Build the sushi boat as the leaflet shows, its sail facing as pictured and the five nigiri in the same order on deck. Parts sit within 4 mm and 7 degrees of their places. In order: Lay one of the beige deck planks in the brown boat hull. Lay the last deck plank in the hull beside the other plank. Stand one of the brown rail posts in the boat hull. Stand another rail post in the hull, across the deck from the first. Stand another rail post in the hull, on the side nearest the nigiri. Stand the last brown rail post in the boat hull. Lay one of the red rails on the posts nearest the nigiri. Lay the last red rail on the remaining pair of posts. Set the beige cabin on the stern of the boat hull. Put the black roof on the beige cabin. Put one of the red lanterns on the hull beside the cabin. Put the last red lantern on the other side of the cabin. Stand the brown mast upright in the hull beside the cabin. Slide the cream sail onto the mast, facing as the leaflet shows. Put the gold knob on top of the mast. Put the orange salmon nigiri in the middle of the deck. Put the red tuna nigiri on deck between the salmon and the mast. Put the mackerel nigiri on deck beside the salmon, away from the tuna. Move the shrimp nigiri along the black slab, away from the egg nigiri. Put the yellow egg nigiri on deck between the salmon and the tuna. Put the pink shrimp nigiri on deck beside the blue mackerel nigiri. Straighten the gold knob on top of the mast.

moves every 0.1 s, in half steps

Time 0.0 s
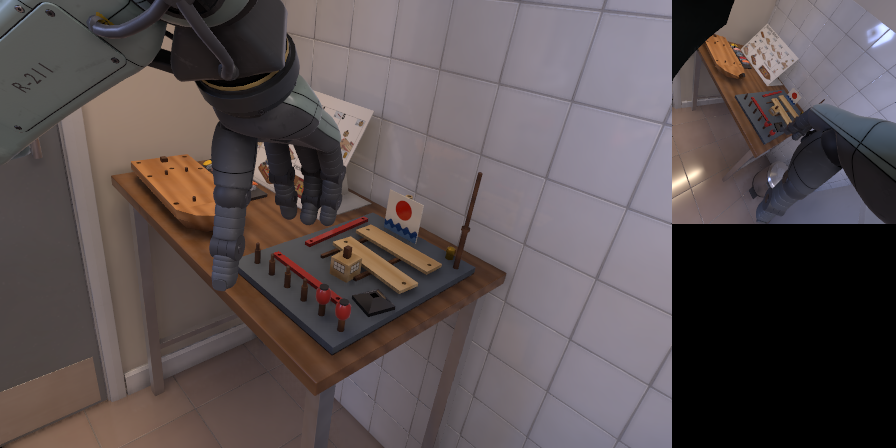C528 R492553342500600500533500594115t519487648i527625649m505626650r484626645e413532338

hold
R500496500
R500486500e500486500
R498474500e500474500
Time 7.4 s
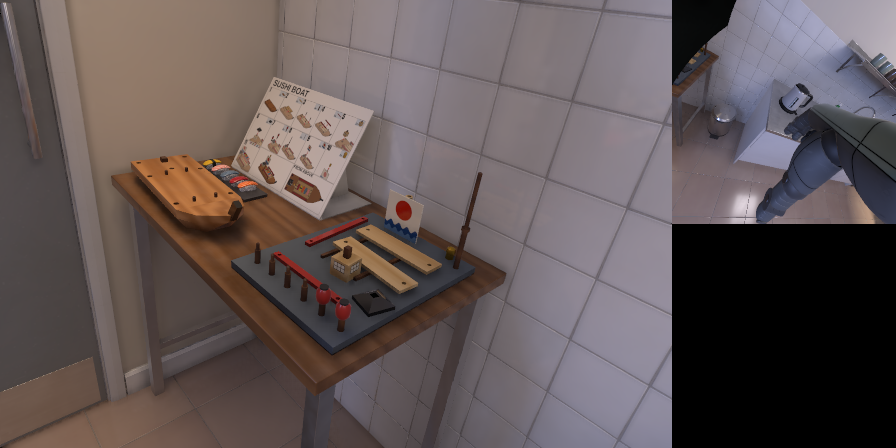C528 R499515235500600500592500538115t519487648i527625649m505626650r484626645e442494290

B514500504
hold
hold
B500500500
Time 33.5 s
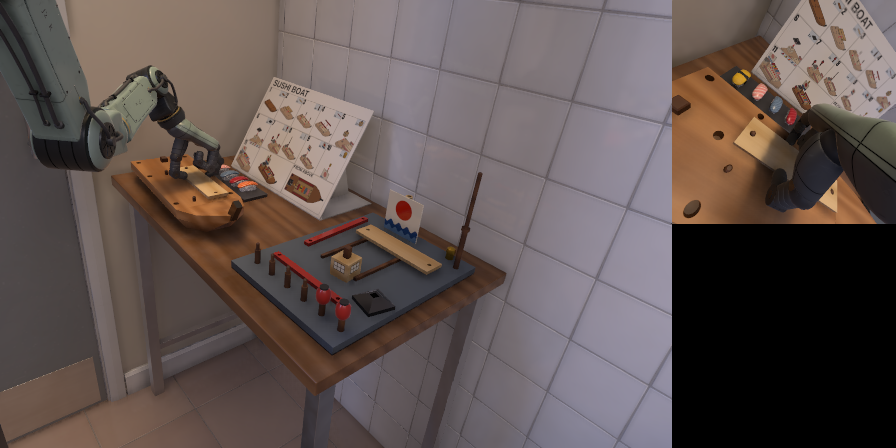C528 R422620523498599487579509561029t523524629i522589631m508554576r487552568e405563422

R502502500
R502502502500498500500
R500502500
R500502500500502500500
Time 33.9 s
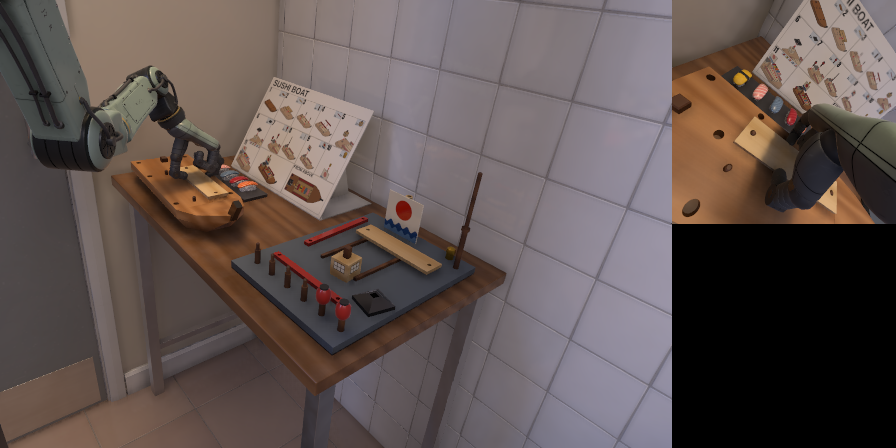C528 R422620523499599487578509562029t523524629i522589630m508554576r487552568e406563422

R500502500
R498502500500502500500
R498502498500504500500
hold
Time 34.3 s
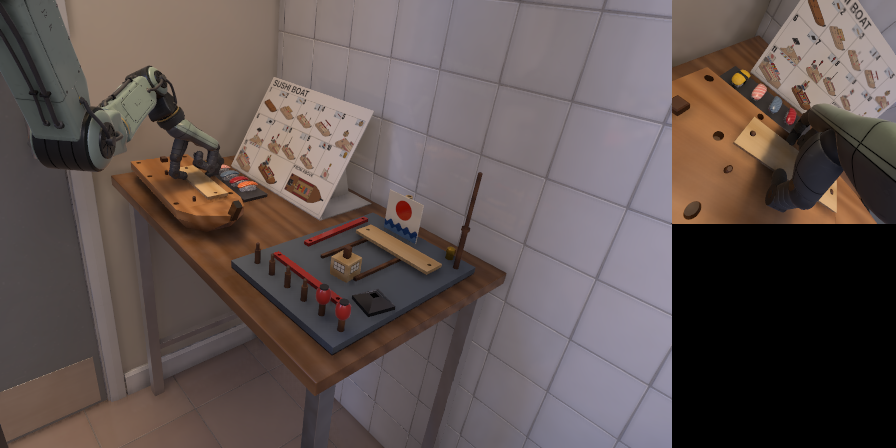C528 R422620523499599487579509560029t522524629i522589630m508554576r487552568e405563422

R500502500498500502500
hold
R500502500500498500500
hold
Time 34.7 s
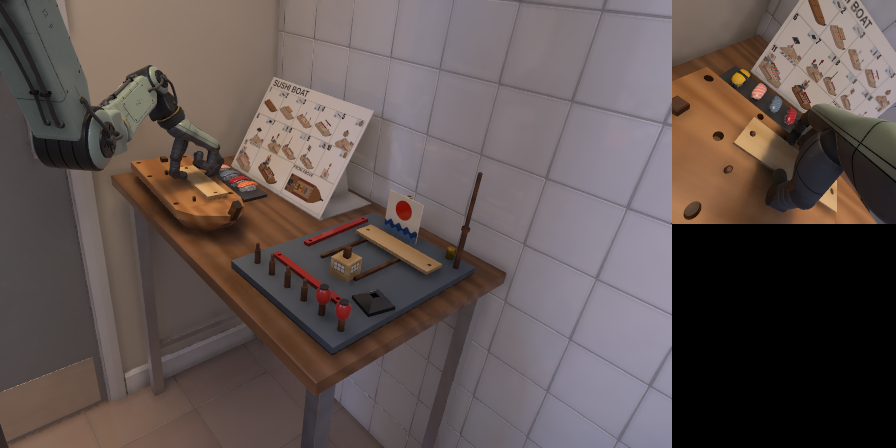C528 R422620523499599487579509561029t522524629i522589630m508554576r487552568e405563423

hold
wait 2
R500500500t500504499i500496499
Rt499500500i500499500
R500498500t500499500i500501500
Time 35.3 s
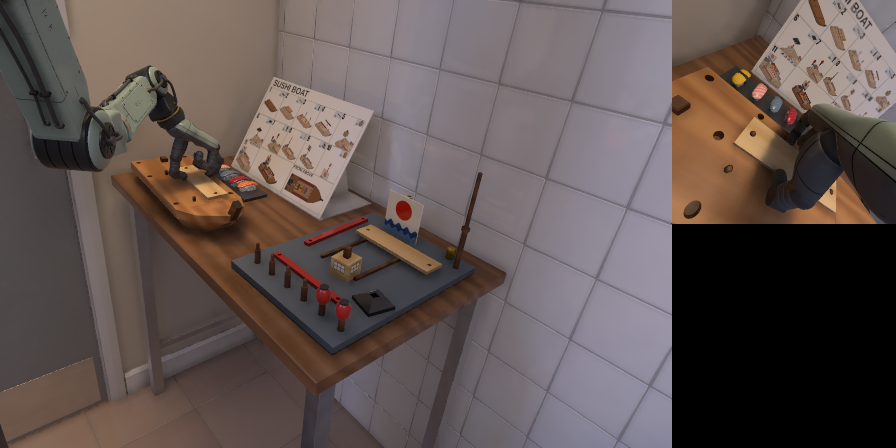C528 R422620523499599487579509561029t522524629i522589630m508554576r487552568e405563422

R500494500
R500480500t500498500i500501502
R502462500500502500500i500501503
R506442497500510500500t499497503i499502503m500499504r500498504
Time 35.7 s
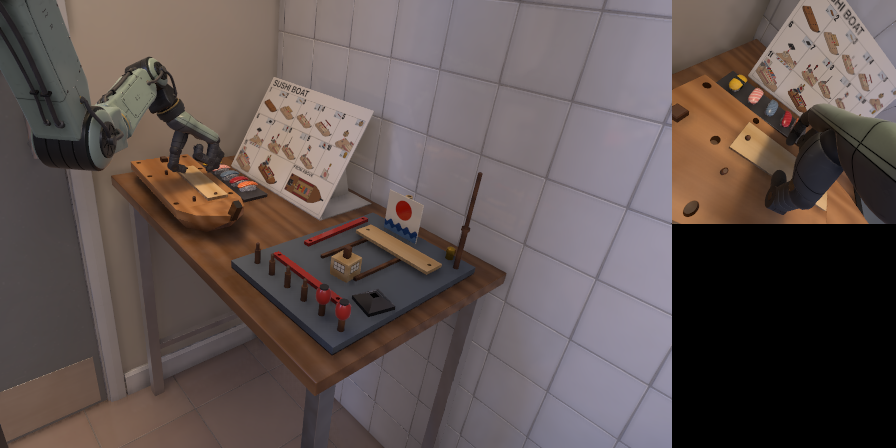C528 R422614523498599487580509559032t522522630i522591633m508554576r487552568e405563423

R519432492500522500500i499501501m500498508r500497507
R550448479502528500500t499499502m500498509r500497508
R582470466502530500500m500500507r500499507
R599488457502532498500m500501505
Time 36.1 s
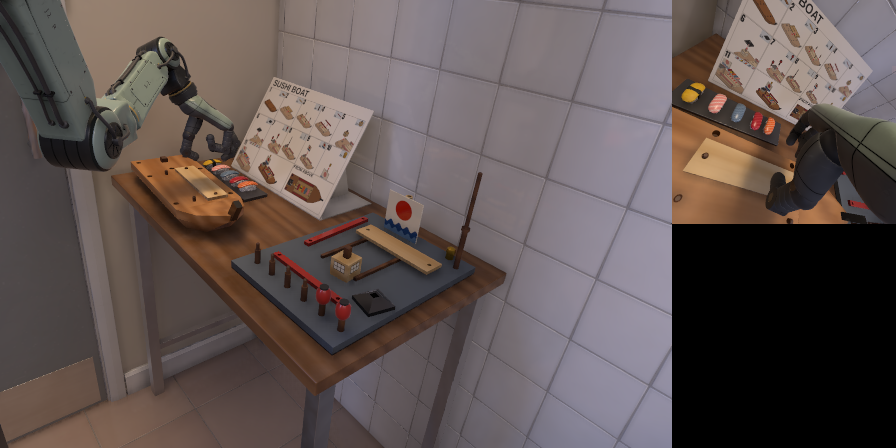C528 R435604517496599490591508541033t521520632i521592634m508552586r487548577e408563423

R603498456502530498500r500500503
R601500455500530498500m500500502
R599498457500530498500
R599500457502528498500
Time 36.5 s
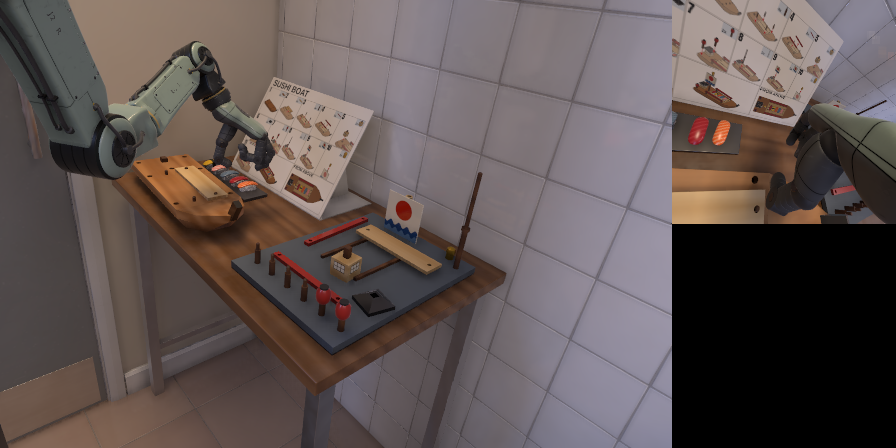C528 R457604507494600492598508519033t521520632i521592634m508552589r487548579e414564420

R601500457502528496500
R601500457500530496500
R599498457500530496500
R599500457500528496500
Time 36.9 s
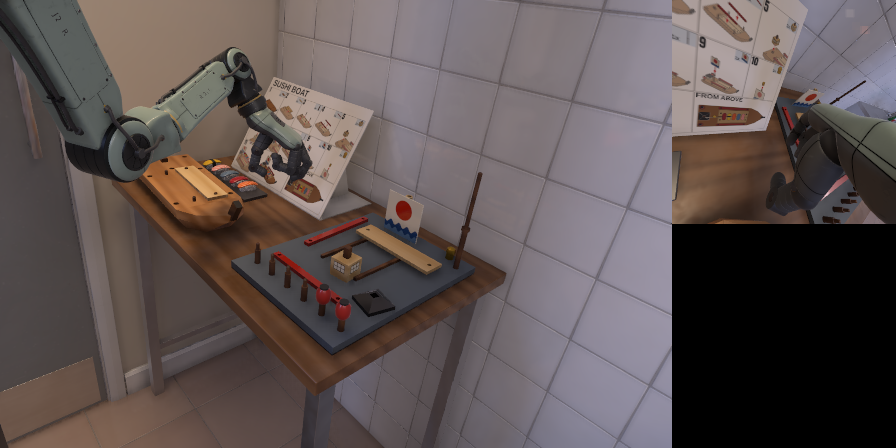C528 R480604497494600495600506497033t521520632i521592634m508552589r487548579e421564419

R599500457502528496500
R599498457502528496500
R597498457500528498500
R599498457500530496500
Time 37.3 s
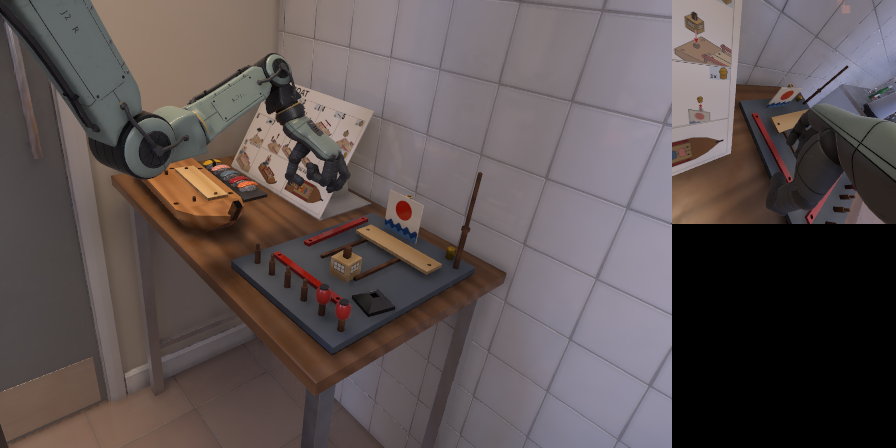C528 R502604488494600498597505475033t521520632i521592634m508552589r487548580e429562420

R598498459500530496500
R598500459500528496500
R599500457500528496500
R597498457500528496500
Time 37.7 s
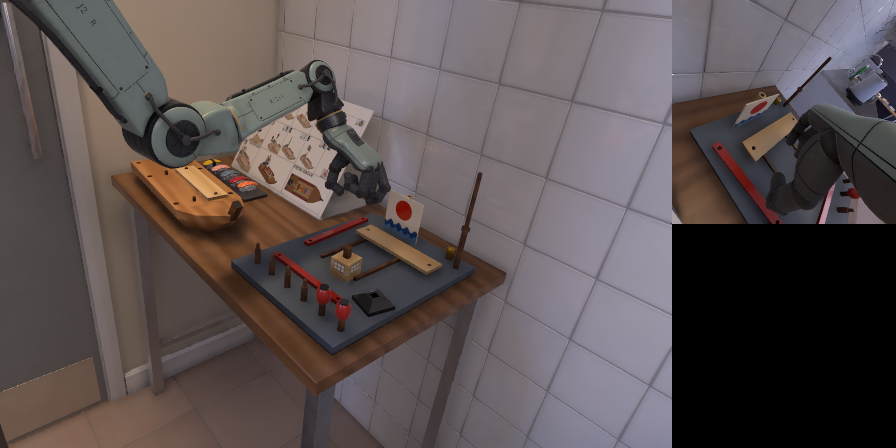C528 R524604478496600499589504454033t521520632i521592634m508552589r487548580e440557423

R596498459500528496500
R596504459500530496500
R590512460501530494500
R563534474501528494500
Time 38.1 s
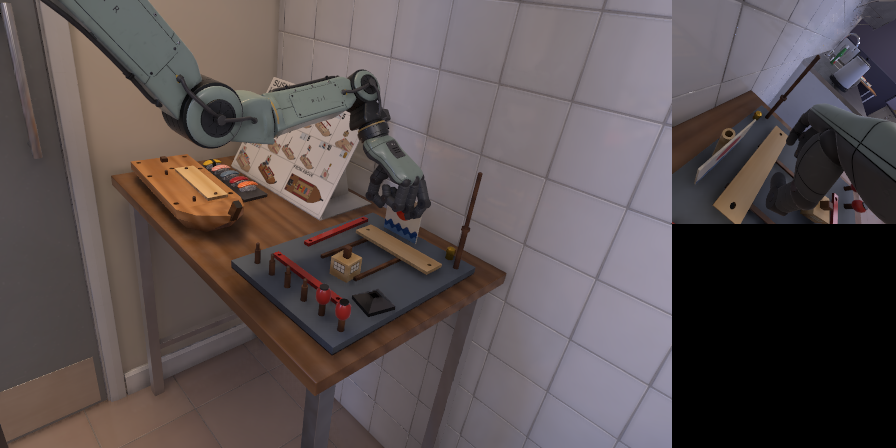C528 R544606469498600501576502435033t521520632i521592634m508552589r487548580e454549427

R531556487500524496500
R510556497500516498500
R502542500500508498500
R498526500
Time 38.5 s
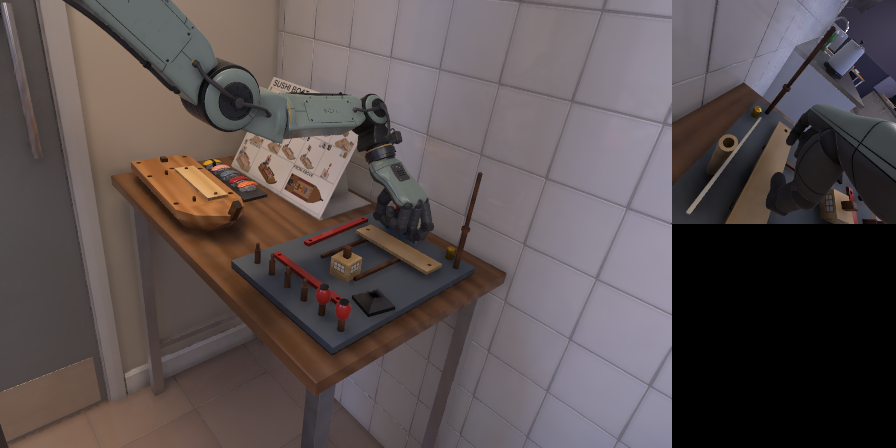C528 R547617468499600501569501427033t521520632i521592634m508552589r487548580e460542430

hold
R500502500
hold
hold
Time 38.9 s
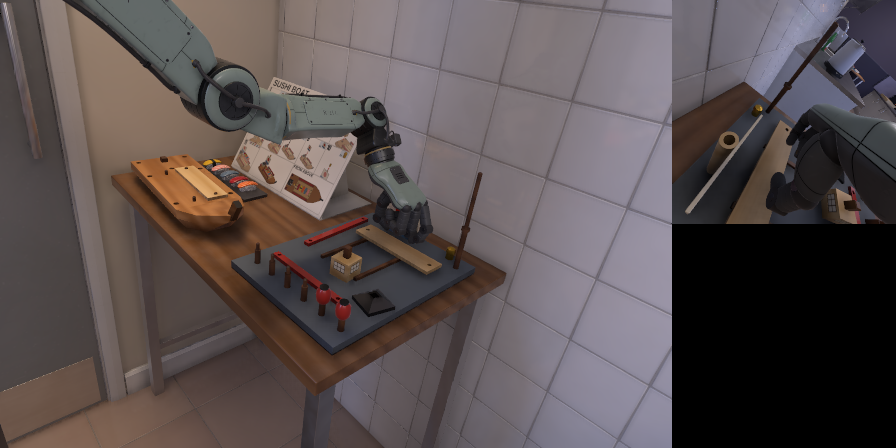C528 R547618468499600501569501428033t521520632i521592634m508552589r487548580e460542431

R500514502
R500528502498502498500
R500528500
R500520500
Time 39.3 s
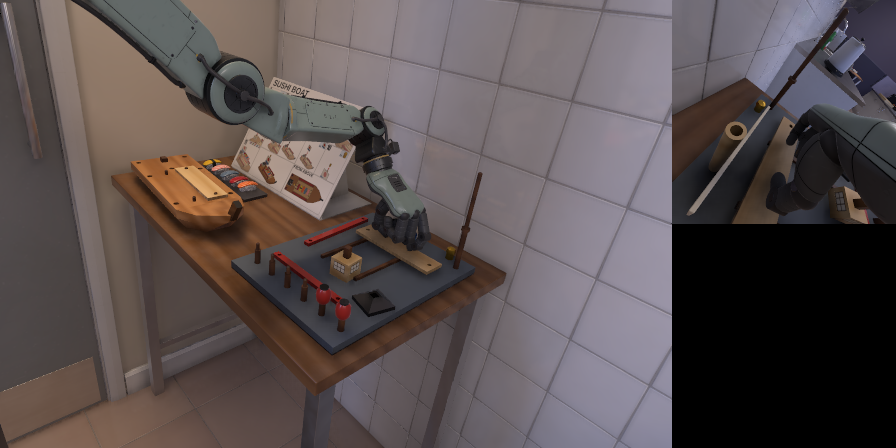C528 R547623468500600500568500427033t521520632i521592634m508552589r487548580e462540432

R500514500
R500510500
R500506500
R498506500
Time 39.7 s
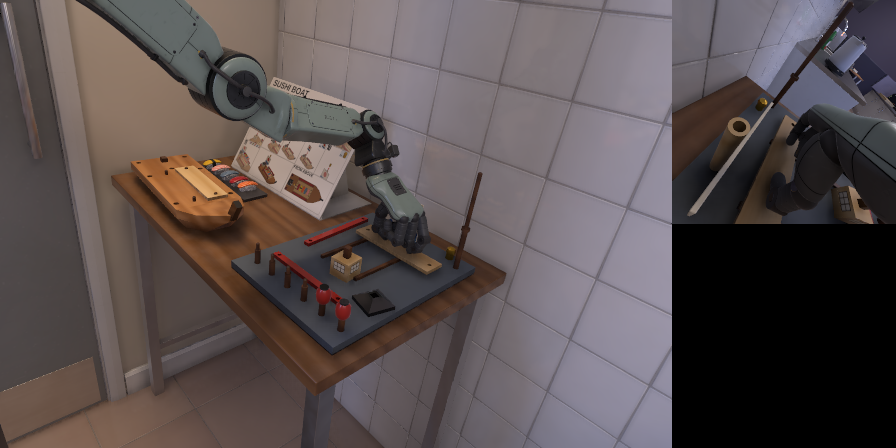C528 R547624468501600500568500427033t521520632i521592633m508552589r487548580e463539433

R491506493
R483506484
R480506480
R480506480
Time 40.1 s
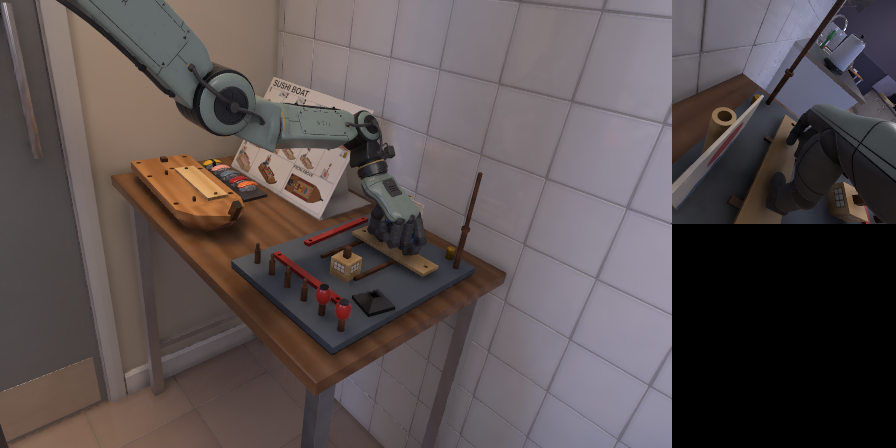C528 R544624465501600500568500427033t521520632i521592633m508552589r487548580e459544430

R487504487t500501500
R494504495
hold
hold
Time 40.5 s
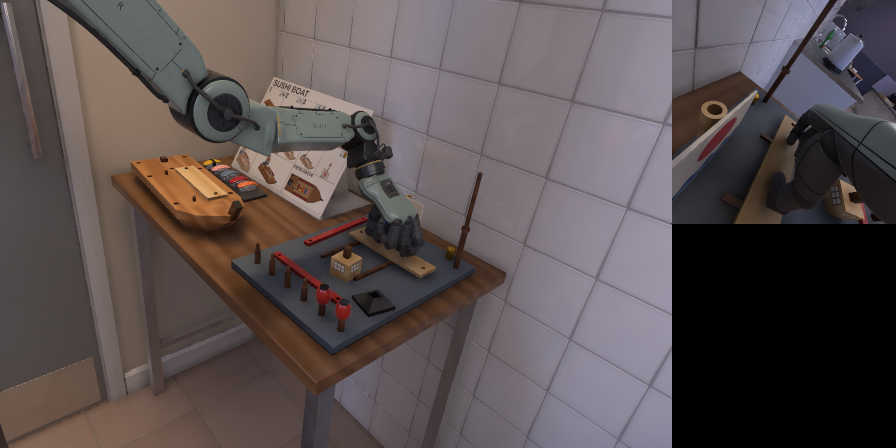C528 R543624464501600500568499427032t521521632i521592633m508552589r487548580e457546428

R498492500500496502500i500500501
R498480500500492502500
R500480500500482500500
R500486498500470500500t500499500
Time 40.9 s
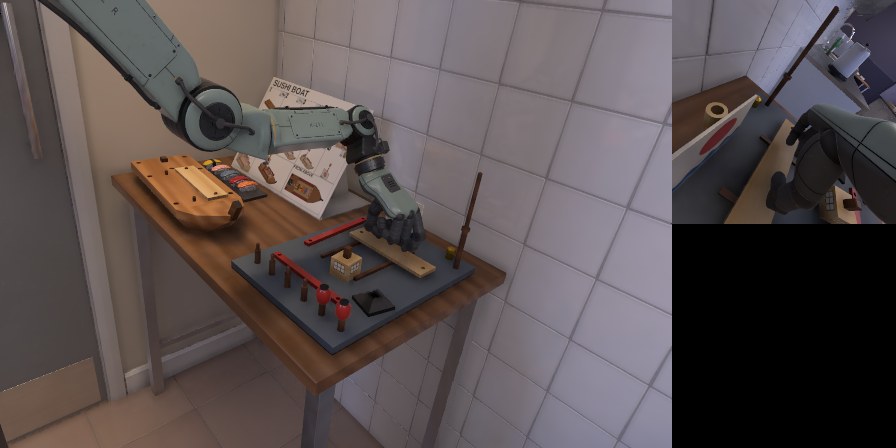C528 R543621465500600500576500435032t521521632i521592634m508552589r487548580e454549425

R498488498500464500500
R500490500500464500500i500500499
R500492502500466500500
R500492502500464500500
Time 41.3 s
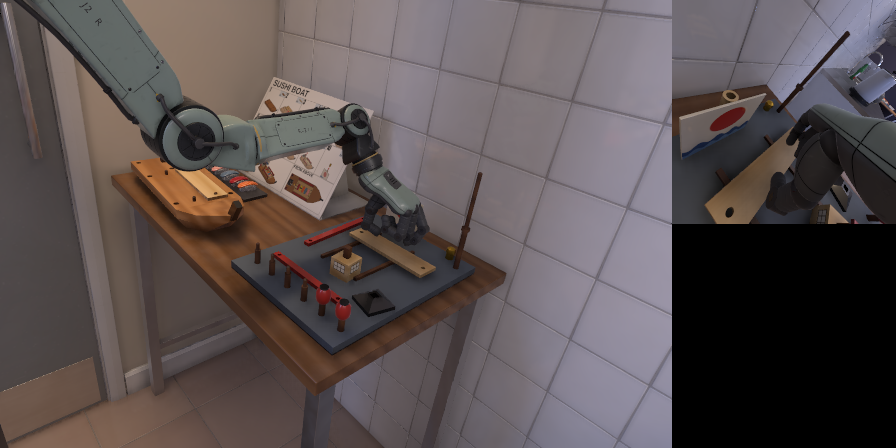C528 R543619465500600499591500458033t521520632i521592633m508552589r487548580e449555419

R498490504502464500500
R498490504502464500500
R498490504500464500500
R498492504500464500500
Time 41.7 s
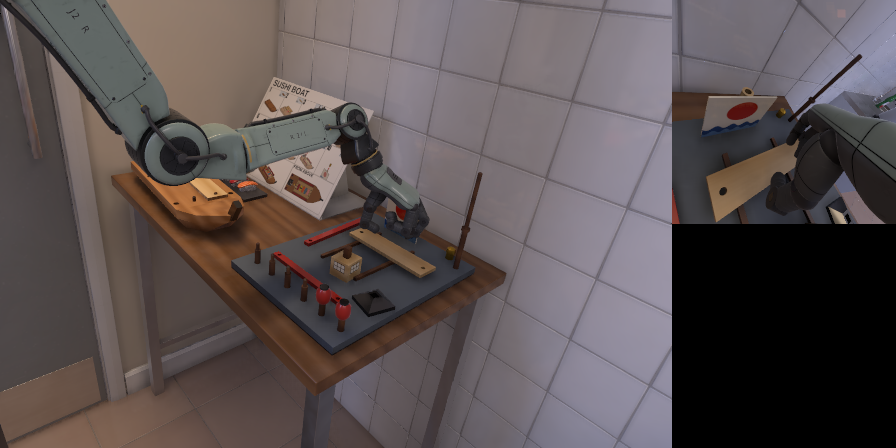C528 R542616466500600499599500486033t521520632i521592633m508552589r487548580e445559413

R498492504500466500500
R500490504502466500500
R498492504502464500500
R498492504500464500500
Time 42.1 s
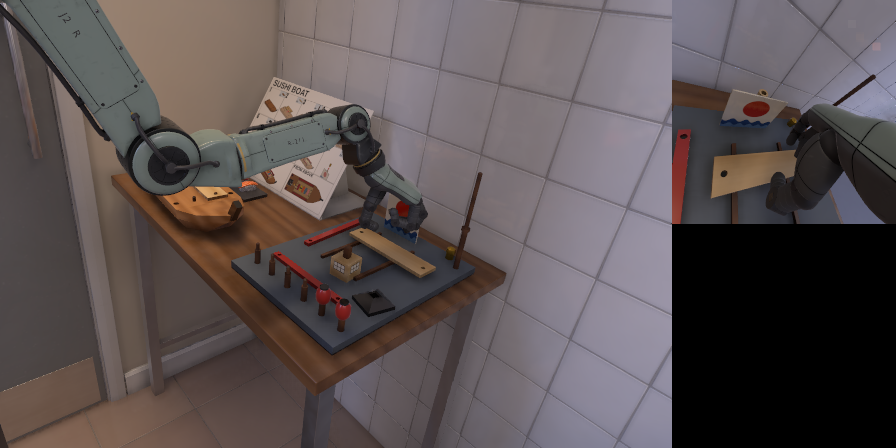C528 R542615467500600500599500513033t521520632i521592633m508552589r487548580e443562409

R498494504500464500500
R498496504502464500500
R498498504502464500500
R500498502500464500500
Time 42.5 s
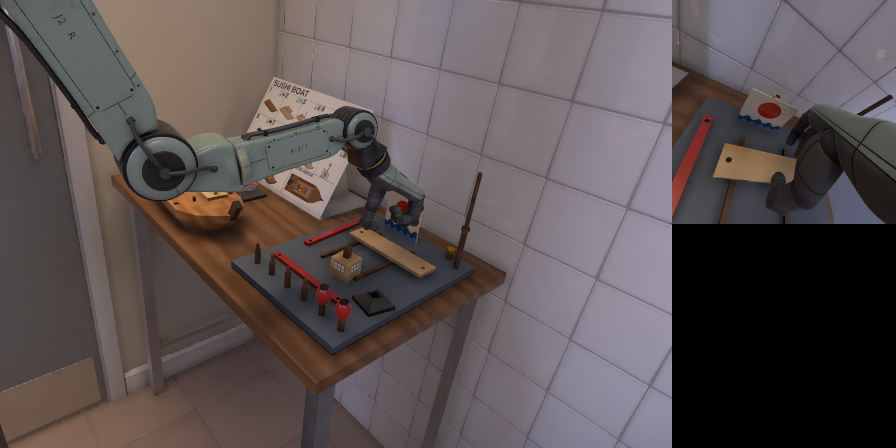C528 R541614468500600500591500541033t521520632i521592633m508552589r487548580e443562405

R500502500500466500500
R500506502502466500500
R500508502502466500500
R502510500500468500500
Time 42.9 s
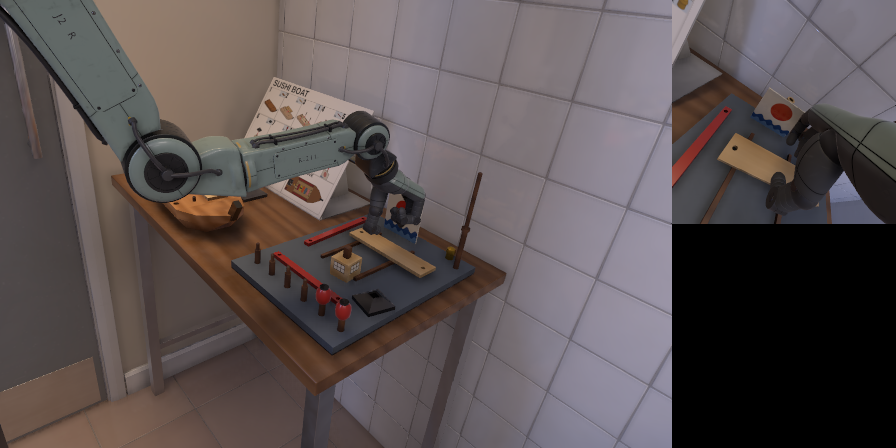C528 R541615468500600500577500563033t521520632i521592633m508552589r487548580e445562404

R500516498500480500500
R500522498500492500500
R498516500
R500504500
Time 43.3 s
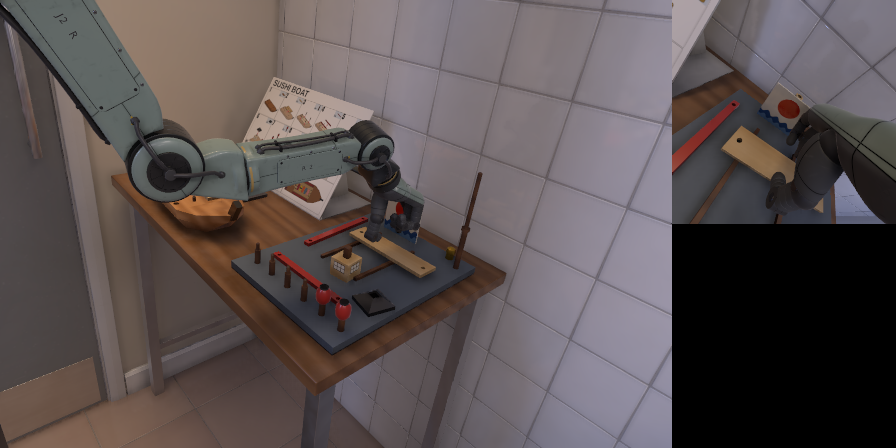C528 R541618468501600500573500568033t521520632i521592633m508552589r487548580e447561403

hold
hold
R500512500500498502500
R500524500
R500526500
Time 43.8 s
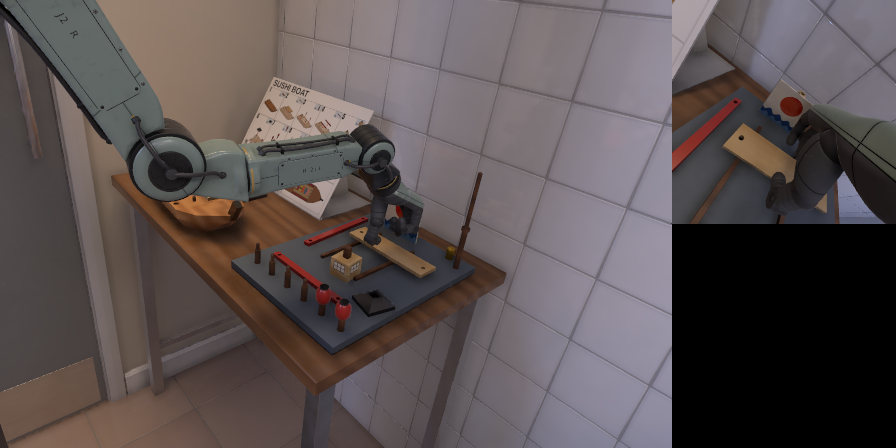C528 R541621468500600500572501569033t521520632i521592633m508552589r487548580e447561403

R500522500
R500520500
R500516500
R500510500
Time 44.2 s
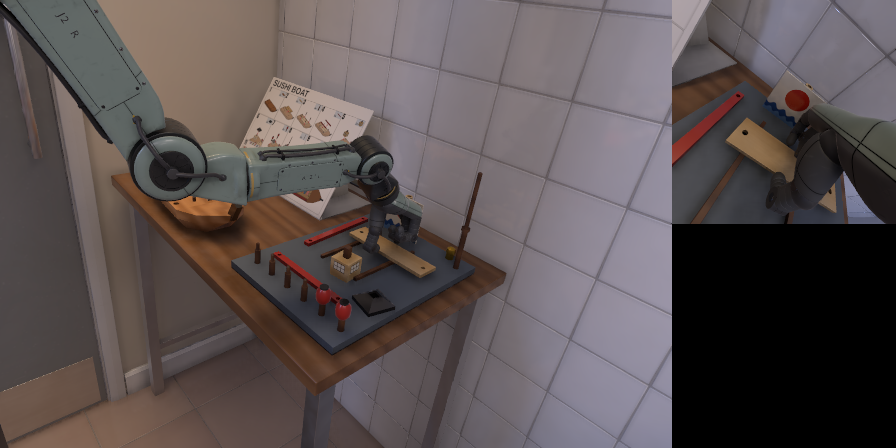C528 R541626468500600500573500569033t521520632i521592633m508552589r487548580e447561404

R500506500
hold
hold
R500500500t501502497i501498497
Rt501505497i501495497
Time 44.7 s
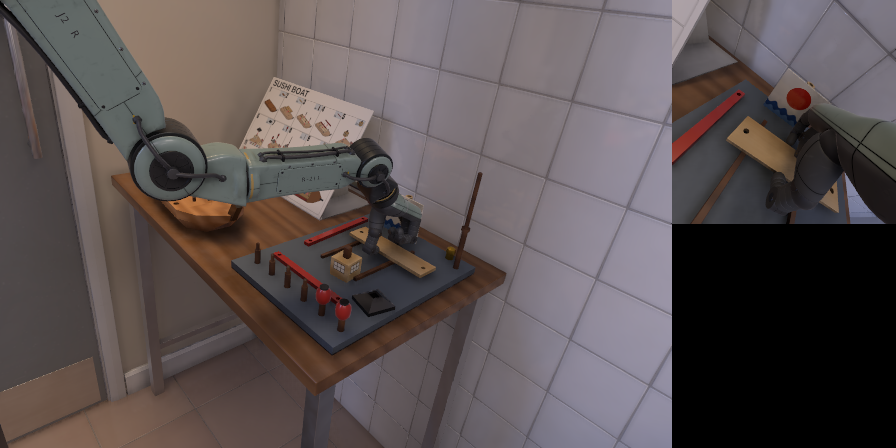C528 R541627468500600500573500569032t522521631i521591632m508552589r487548580e447561404

Ri501495498
Rt499500501i500499500
Rt499502501i500497500m500500498r500500498
Rm500500496r500500497
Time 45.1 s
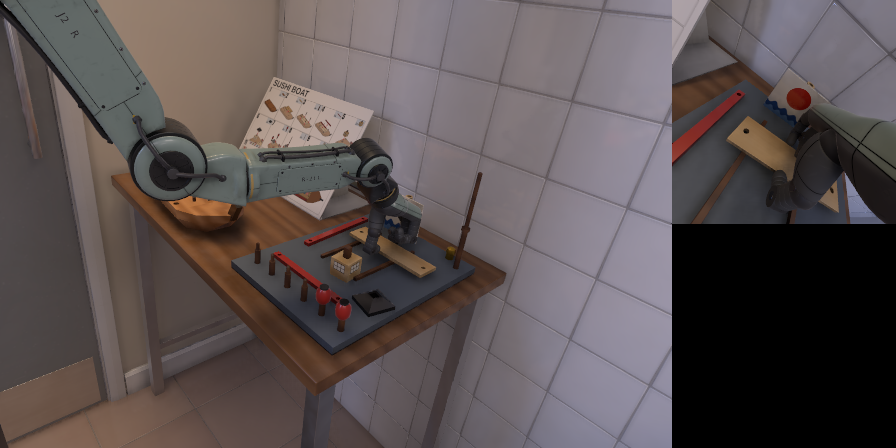C528 R541626468500600500573500569029t521523630i522589631m508553588r487548578e447561404

Ri500497499r500500496
Rm500500496
Rr500501497
Rt501504498i501497499
Rm500500499
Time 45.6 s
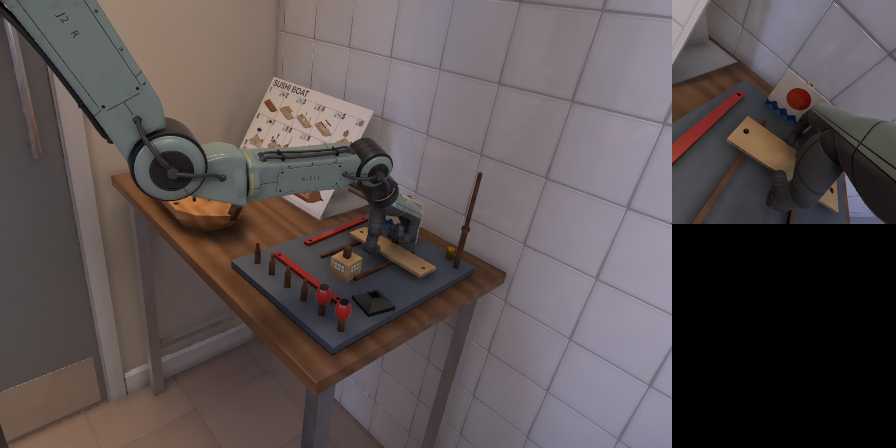C528 R541626468500600500573500569028t522524630i522588630m508553583r487549574e447561404

R500500500
R500490500e498490500
R500474500e498474500
R500462500t500505499i500495499e500462500
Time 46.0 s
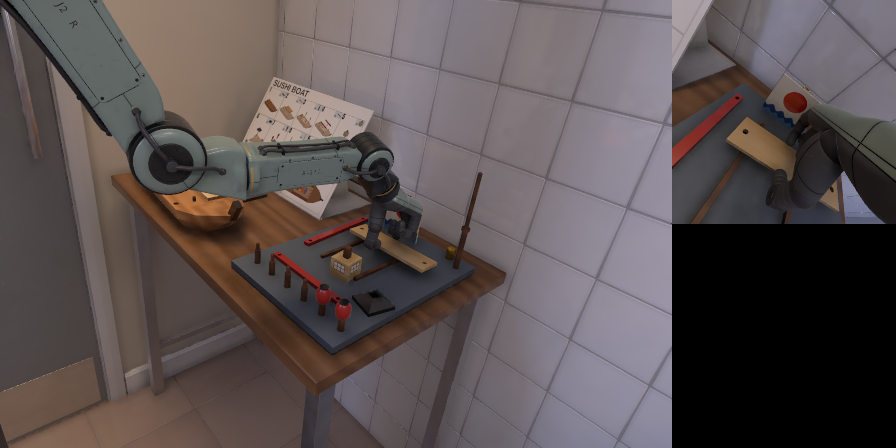C528 R541623468500600500573500569028t522524629i522589630m508553583r487549574e447558404

R500458500t500505498m500500499r500501499e500460500
R500466500t501506498i501493498m500500498r500501498e500464500
R500480500e500478500
Rt500507498i501492498m500501497r500501497e498492500
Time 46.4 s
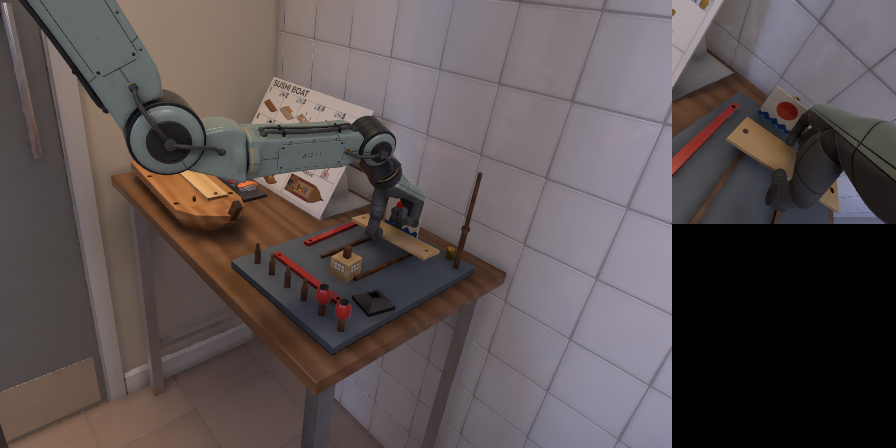C528 R541616468500600500573500569028t523524629i522589631m508553581r487550572e447551404

hold
R500500500t500508498i501491497m500501497r500501497
hold
hold
R487496505
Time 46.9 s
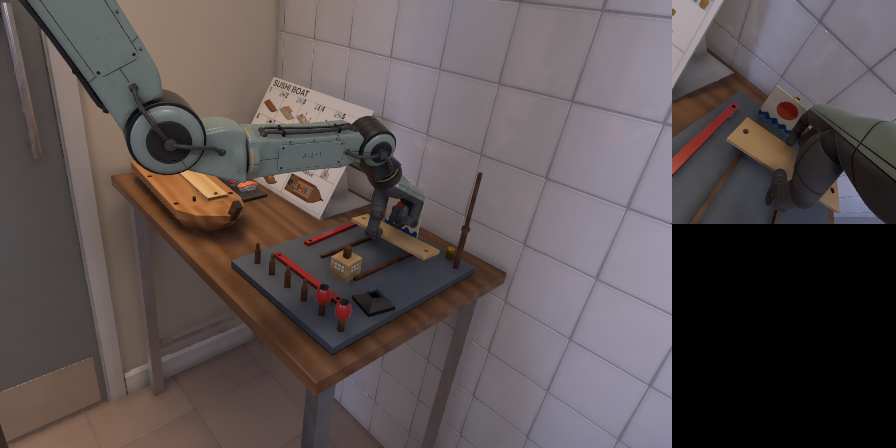C528 R541616468500600500573500569028t522524629i522589631m508554577r487551568e447551404

R469494511
R444492521500502500500m500500499r500500499
R419486528
R404484533502502500500
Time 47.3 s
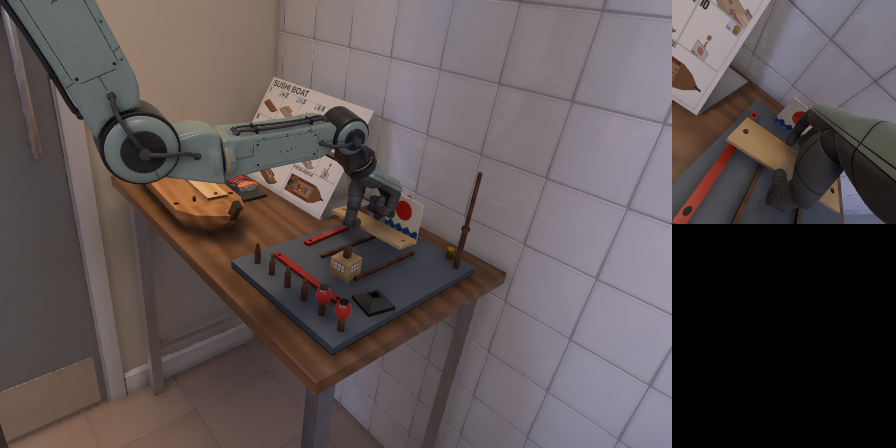C528 R527614473500600500573500568028t522524629i522589631m508554576r487551567e438555402

R398484532
R398484534500502500500
R400482535
R400484535
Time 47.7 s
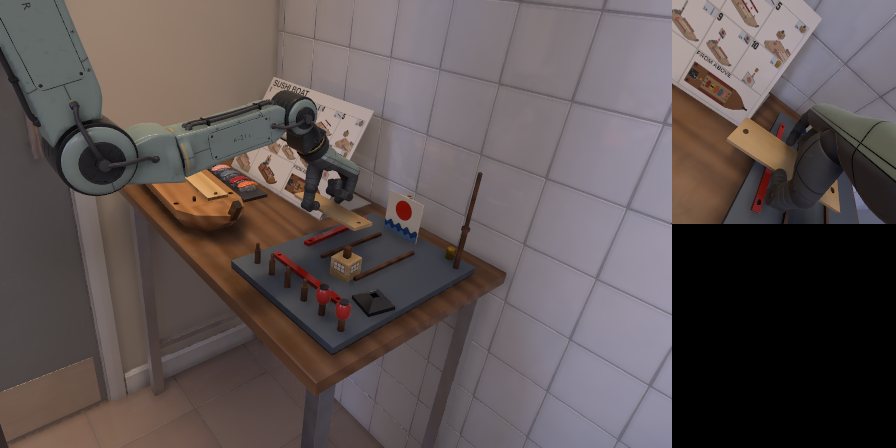C528 R504610481501600501574499567028t522524629i522589631m508554576r487551567e424559398

R398484534
R398482536500502500500
R398482536
R398484534
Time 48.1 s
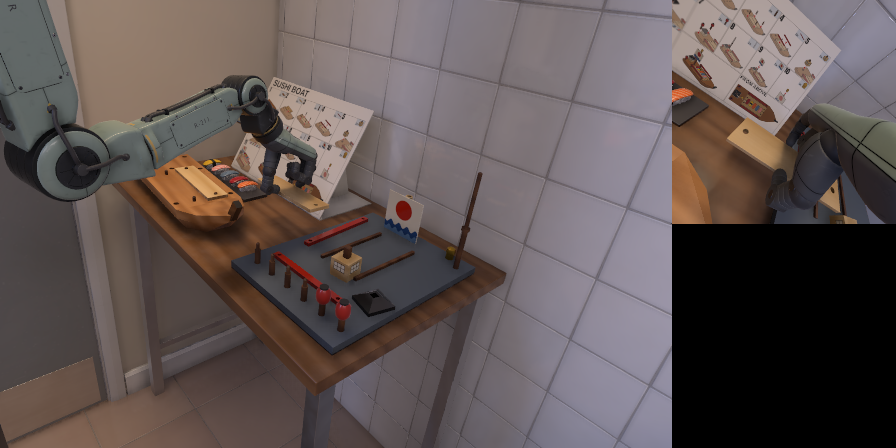C528 R481606489502600500575498566028t522524629i522589631m508554576r487551567e415560394

R400484535502500502500
R400484535502502502500
R400482535
R398482536
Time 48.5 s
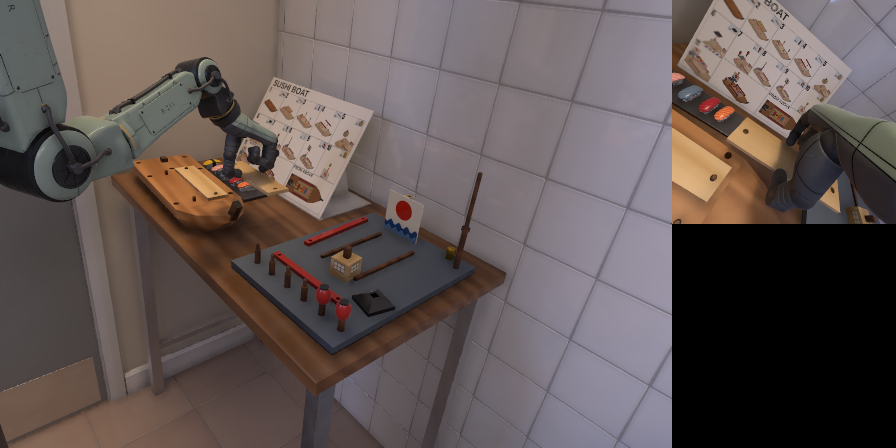C528 R459602497502600501576498565028t522524629i522589631m508554576r487551567e411561392

R398484536500502502500
R400482537
R400482537
R398484534500500500500
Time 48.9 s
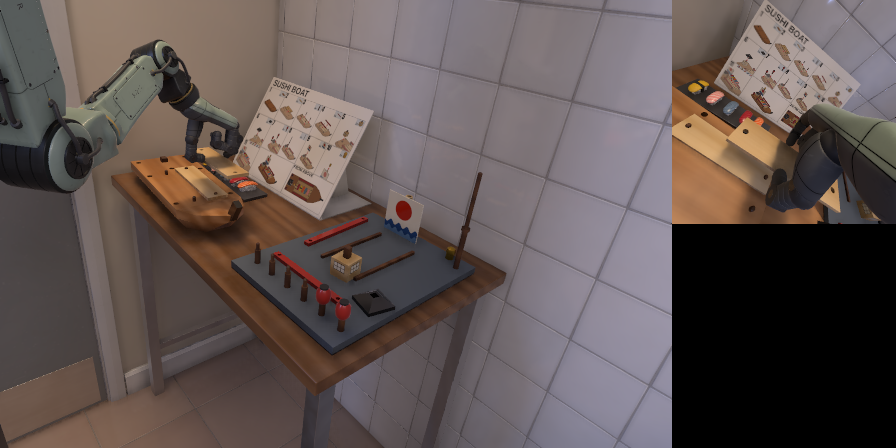C528 R436598505502600501577498564028t522524629i522589631m508554576r487551567e409560396

R398484534500502500500
R402498535
R408522533
R435550524500502502500
